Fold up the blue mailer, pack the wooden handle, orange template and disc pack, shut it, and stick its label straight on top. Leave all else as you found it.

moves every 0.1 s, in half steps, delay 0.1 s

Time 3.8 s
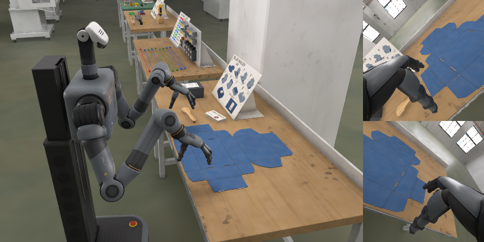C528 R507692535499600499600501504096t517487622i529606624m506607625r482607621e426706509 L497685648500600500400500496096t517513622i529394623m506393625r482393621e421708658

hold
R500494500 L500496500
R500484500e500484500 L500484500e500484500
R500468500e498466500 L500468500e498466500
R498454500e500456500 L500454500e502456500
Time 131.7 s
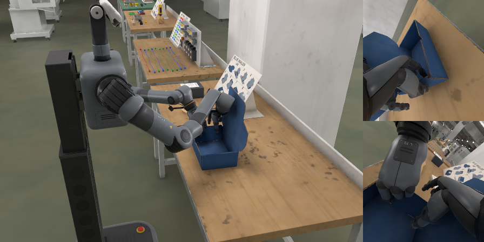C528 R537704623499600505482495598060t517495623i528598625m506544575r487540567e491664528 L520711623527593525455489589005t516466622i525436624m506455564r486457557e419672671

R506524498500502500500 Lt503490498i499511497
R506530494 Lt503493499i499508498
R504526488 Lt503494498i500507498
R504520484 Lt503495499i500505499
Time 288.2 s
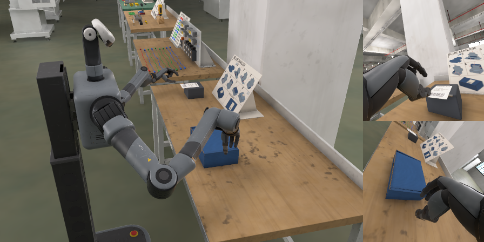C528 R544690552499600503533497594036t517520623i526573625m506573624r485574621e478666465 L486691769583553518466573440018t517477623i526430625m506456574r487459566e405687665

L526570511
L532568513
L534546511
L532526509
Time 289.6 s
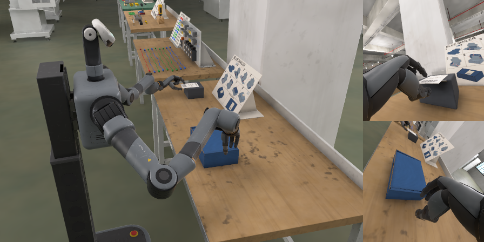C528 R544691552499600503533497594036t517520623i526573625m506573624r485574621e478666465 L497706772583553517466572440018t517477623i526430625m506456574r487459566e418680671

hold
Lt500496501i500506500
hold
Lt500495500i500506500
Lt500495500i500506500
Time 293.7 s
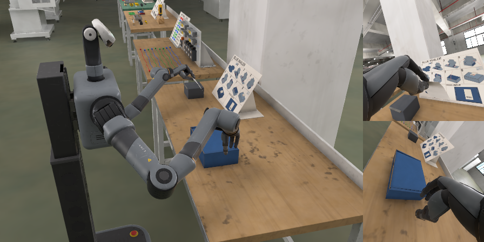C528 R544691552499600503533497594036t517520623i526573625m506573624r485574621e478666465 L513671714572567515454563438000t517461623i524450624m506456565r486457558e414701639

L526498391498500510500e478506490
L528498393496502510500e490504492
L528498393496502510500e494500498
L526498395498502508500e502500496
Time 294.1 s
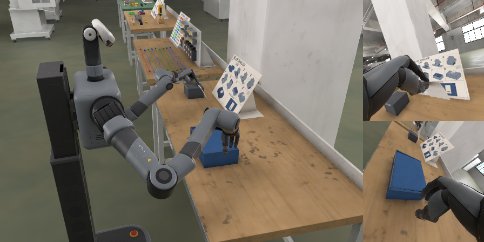C528 R544691552499600503533497594036t517520623i526573625m506573624r485574621e478666465 L519671690567573514450559436000t517461623i524450625m506455564r486457557e409703637

L526498393498502508500e510500498
L528498393498500510500e520498500
L528496393498500510500e530494501
L528498395496502510500e534494503
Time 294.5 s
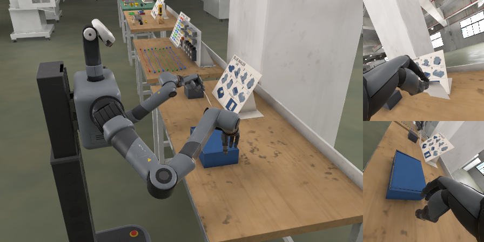C528 R544691552499600503533497594036t517520623i526573625m506573624r485574621e478666465 L525670666562577514446555436000t517461623i524450625m506455563r486457557e411702636

L526498395496502510500e542492499
L526498395498502510500e548488505
L528498393498502510500e554484501
L528498395498500510500e562480501
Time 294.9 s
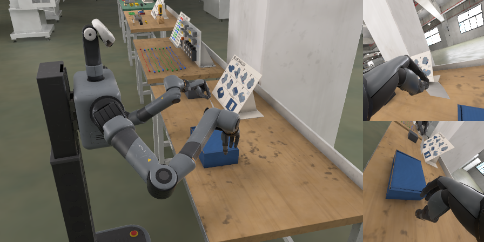C528 R544691552499600503533497594036t517520623i526573625m506573624r485574621e478666465 L531670643557581512442550435000t517461623i524450625m506455563r486457557e420701636

L526498395498500510500e568474504
L526498395498502510500e570468500
L526502399496502510500e570464496
L524506403498502510500e566464491
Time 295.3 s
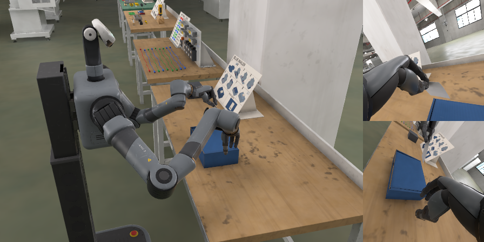C528 R544691552499600503533497594036t517520623i526573625m506573624r485574621e478666465 L537670620551585511439545434000t517461623i524450625m506455563r486457557e434695636

L522518412498500508500e556466495
L518526428498500506500e544468501
L509520462e522482502
L502506488498502502500
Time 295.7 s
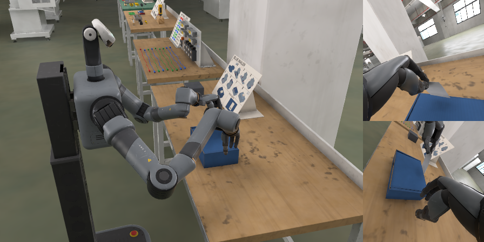C528 R544691551499600503533497594036t517520623i526573625m506573624r485574621e478666465 L541674602547588510437541434000t517461623i524450625m506455563r486457557e446688635

hold
hold
R502500510500494500500 L500510500496498500500
R504502522500488500500 L500520500494496500500
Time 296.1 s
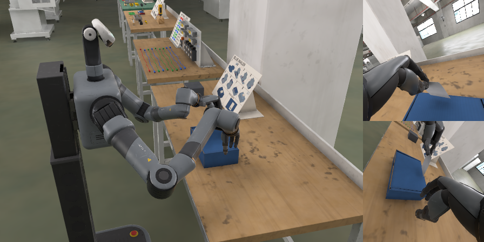C528 R544691552499600503533497595036t517520623i526573625m506573624r485574621e478666465 L541674602546588509437540433000t517461623i524450625m506455563r486457557e447687636

R505502528500486500500 L500526502494496498500
R503502528500486498500 L496524502494498496500
R503502528500486498500 L480522498498498486500
R503502528500486500500 L460524493503498474500t502495498i500505498
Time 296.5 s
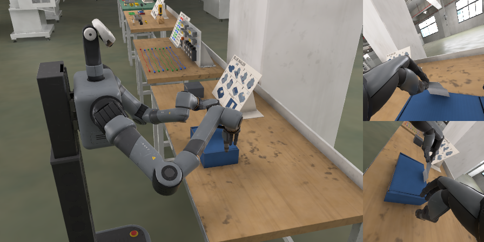C528 R545691558499600503522497597036t517520623i526573625m506573624r485574621e482666469 L540679602549587506440539430000t516461623i524450625m506455563r486457557e444689635

R503500526500486500500 L450528489507500468500t502495499i500504499m500500501r500501500
R503502526500486498500 L448534489507500464500i500504498e439518537
R503502528500488498500 L452540491507500464500t502494498i500505498e443512537
R505502528500488500500 L456546491507500464500t502493498i500506498e449510531
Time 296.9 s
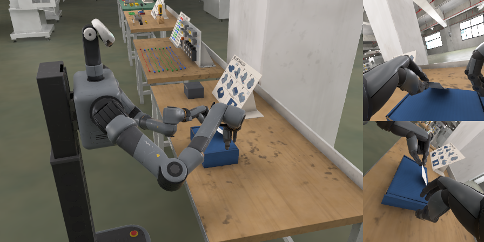C528 R546692564499600503512497599036t517520623i526573625m506573624r485574621e486666475 L530685600568572511452556432000t516461623i524450624m506455564r487458557e432694641

R505502526502486500500 L466548491507500466500m500500499e462506521
R505502526502486500500 L472546493507500472500r500499499e472504515
R503502526500486500500 L480538496504500484500i499507497e482502508
R503502524500488498500 L488528498
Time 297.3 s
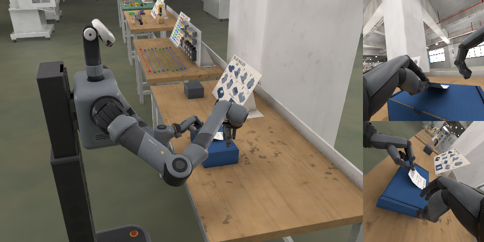C528 R547692570499600504501496600036t517520623i526573625m506573624r485574621e490666480 L524695598583554514466568436000t516461623i524451624m506455564r486457557e423696646

R502500516500492498500 L496516500
L498506500
hold
hold
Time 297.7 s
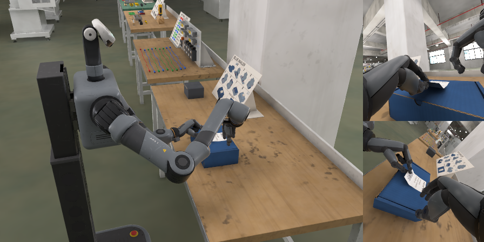C528 R547692572499600503496497600036t517520623i526573625m506573624r485574621e492665484 L523698598583554514466569436000t516461623i524451624m506455563r486457556e421696647

R500500500
hold
L502498500
hold
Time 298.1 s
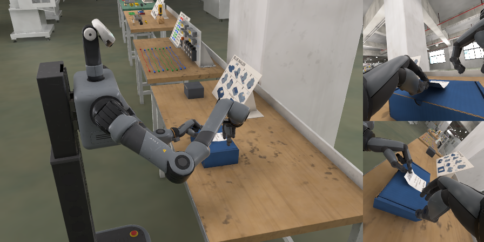C528 R547693572499600503496497600036t517520623i526573625m506573624r485574621e492665484 L523698598583554514466569436000t516461623i524451624m506455563r486457556e421696647

hold
hold
R489504540
R478510578
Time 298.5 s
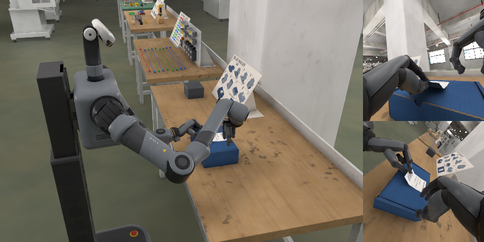C528 R547693573499600503497497600036t517520623i526573625m506573624r485574621e492665484 L523697598583554514466569436000t516461623i524451624m506455563r486457556e421696647

R474516593500500500500
R476518587
R478526574
R483534558
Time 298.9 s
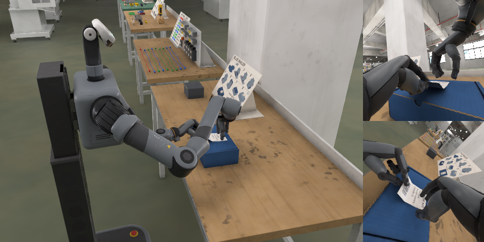C528 R542696592499600503496497600036t517520623i526573625m506573624r485574621e495668495 L523697598583554514466569436000t516461623i524451624m506455563r486457556e421696647

R491536536
R496534518
R498526504
hold
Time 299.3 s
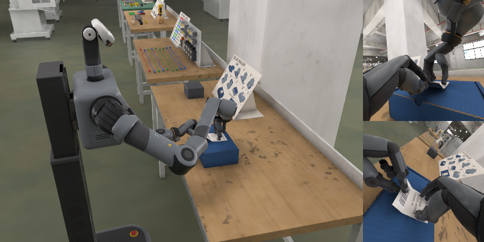C528 R540701599500600503497497600039t517518623i526573625m506573624r485574621e495669501 L523697598583554514466569436000t516461623i524451624m506455563r486457556e421696647

Rt500503501 Lt503492497i500505498
Rt500504500i500498500
Rt500508499i500496499m500499500 Lt502494498i499504498
Rt501510499i500496499m500498500 Lt501498500i500502500
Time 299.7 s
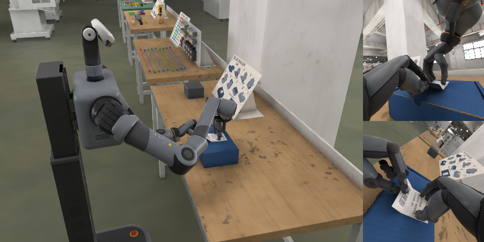C528 R540701599500600502497498600038t517518623i526572625m506573624r485574621e496669501 L523698598583554514466569436000t516461623i524451624m506455563r486457556e422696647

Rt501509499 Lt500501500i500499500
Lt500502500i500499500
Rt501508499 Lt500502500i500498500
Rt501507499i500501500 Lt500502500i500497500
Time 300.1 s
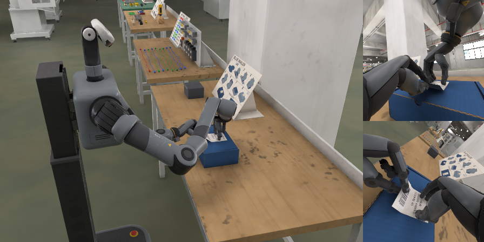C528 R540701599500600502497498600036t517519623i526569624m506572624r485574621e496669501 L523697598583554514466569436000t516464624i524450624m506455563r486457556e422696647

Lt501505500i501492500m500500502r500501502
Lt501510500i501487501m500501505r500501505
Rt500507500 Lt502511500m500502507r500501505
Lt503510499m500501508r500501505
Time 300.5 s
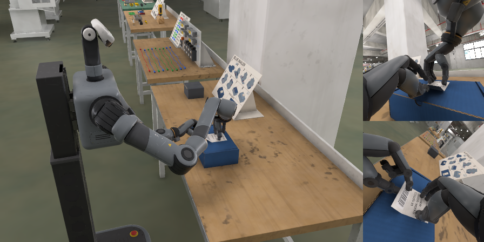C528 R540701599500600502496498600037t517518623i526570624m506572624r485574621e496669501 L523697598583554514467569436005t514470623i525440625m506456567r487458559e421696647

Lt504509500m500500506r500501505
Lt505507500r500501504
Rm500501500 Lm500500502r500501503
Lt505505501r500501502
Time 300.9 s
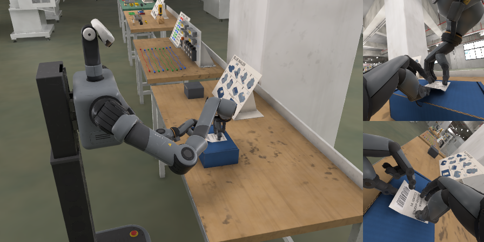C528 R540701599500600502497498600037t517517623i526570624m506571624r485574621e496669501 L523697599583554515467569436012t515475622i525436625m506456574r487459565e421696647

Lm500500501
Lt504504501
hold
L500500494t504503501
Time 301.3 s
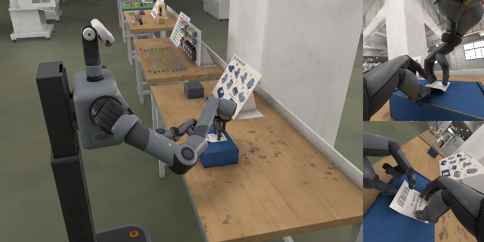C528 R540701599500600502497498600037t516518623i526570624m506572624r485574621e496669501 L522697598583553514467569436013t517476623i525436625m506456575r487460567e421696647

L492502498
L482502502t503502501
L474498511
L469494527t500499501
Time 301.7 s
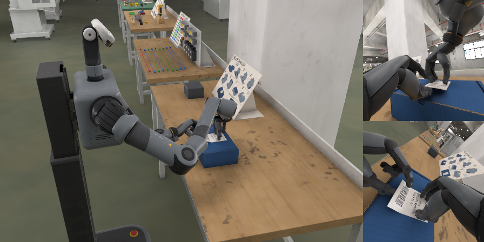C528 R540701599500600502497498600034t518521623i526570624m506572624r485574621e496669501 L520698599583554514466569436016t520479624i525436625m506456575r487460567e420696648

Rt498502500i500501500 L471488551498500500500t499496500
R502522500 L472480575t497494499e457470563
Rt496495501i500503501m500501501 L486476590t497495499e458460571
Rt496494501 L498472594t497496499e460454567
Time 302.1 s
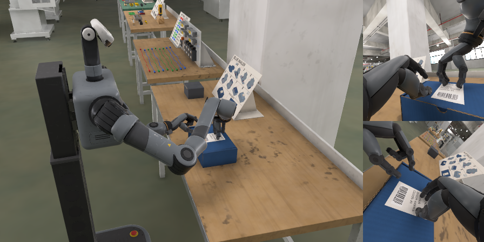C528 R539701599500600502497497600031t519524623i526571624m506572624r485574621e495670501 L514694611583553514466569436013t519476624i525436625m506456575r487460567e412693657

R504522496 L504468594e465450563
R502520494t496495501 L506464592
R490500492 L506460590t500499500
R474480489t496494501 L504454586
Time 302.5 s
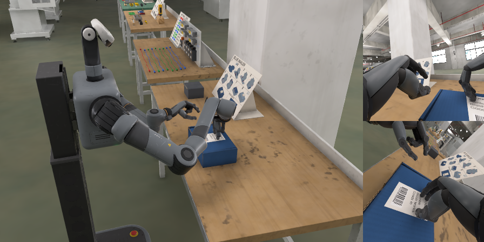C528 R539701599500600503497497600034t517523623i526573625m506573625r485574621e495670501 L514686632583554513466568435010t516473623i525436625m506456575r487460567e404682671

R446478485 L502448582e467430549
R426490480t501501500 L496444574
R446514487t502503500 L495464544
R478528496 L500488514
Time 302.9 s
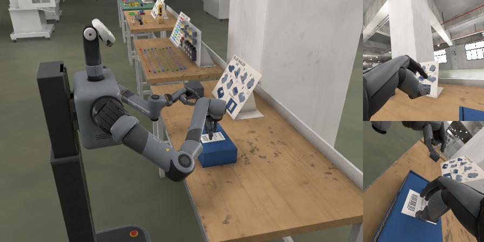C528 R527698596500600504497496600039t515518624i526573625m506573625r485574621e492672495 L514675649583554513466568435010t517472624i525436625m506456575r487460567e396668681

R498532500
R502526500
R502526498
hold
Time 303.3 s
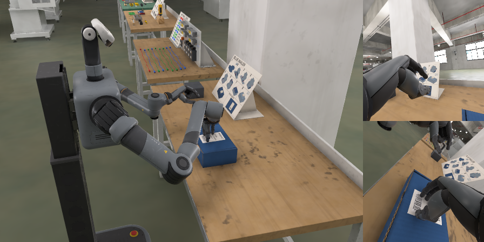C528 R526701596500600503497497600037t517520624i526573625m506573625r485574621e491674493 L514674649583553514467569435010t517472624i525436625m506456575r487460567e396666682

R502526500t500501500
hold
Rt500502500
hold
L506504504
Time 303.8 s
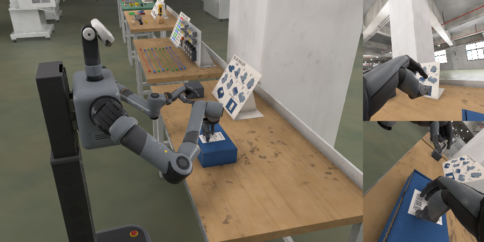C528 R526701596500600502497498600037t516520623i526573625m506573625r485574621e491673494 L514674649583553514467569435010t517472624i525436625m506456575r487460567e396666682

hold
L506504504
hold
Rt501503501
hold
R504512496t501498501i500505500m500505500r500505500
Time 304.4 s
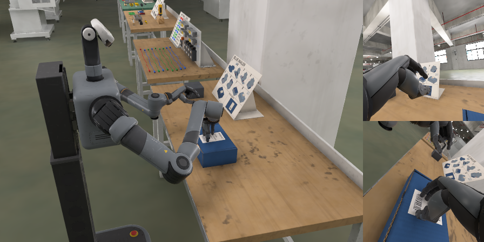C528 R526701596500600502497498600037t516520623i526573625m506573625r485574621e491673494 L514675650583553514467569435010t517472624i525436625m506456575r487460567e396666682

R506480484504502502500t501493501i501508500m500508500r499507500
R513450466504506500500t501490500 L504502500
R517436442504514500500t500493500
R518446424504520500500t499498499
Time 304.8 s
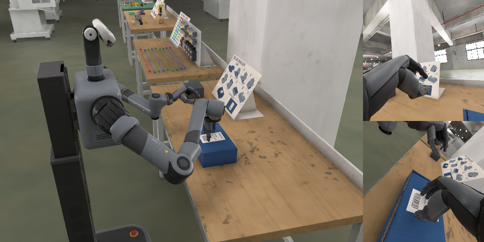C528 R527696593500600503499497600049t517515624i527580625m506580625r484580621e491672490 L515675650583554514467568435010t517472624i525436625m506456575r487460567e396666682

R522454414504522500500r500501500
R526458413504522500500
R528460411504522500500
R526460411502522500500
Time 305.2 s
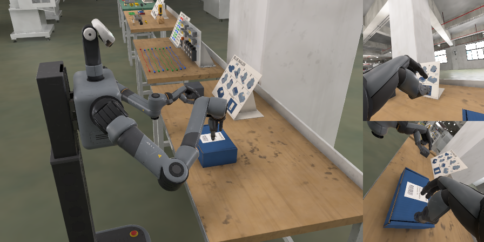C528 R532686575501600506514494599052t517513624i527581625m506581625r484581621e486669477 L515675650583554514467569435010t517472624i525436625m506456575r487460567e396666682

R524460411502520500500
R520466426502518500500
R513482460
R504496490
